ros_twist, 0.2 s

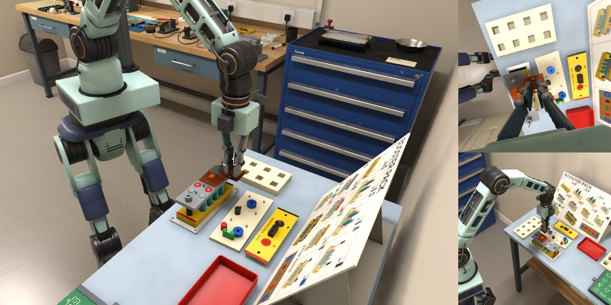R 554 110 969, 0 0 -100, 95 30 0, 12. Base. Camera 1076 -355 1488, -63 54 -56, 64 77 3

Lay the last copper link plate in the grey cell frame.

twist: {linear: {x: -0.058, y: -0.210, z: 0.007}, angular: {x: 0.00, y: 0.00, z: 0.00}}
gripper: {position: 0.000}
cmd_vel: {linear: {x: 0.000, y: 0.000}, angular: {z: 0.00}}
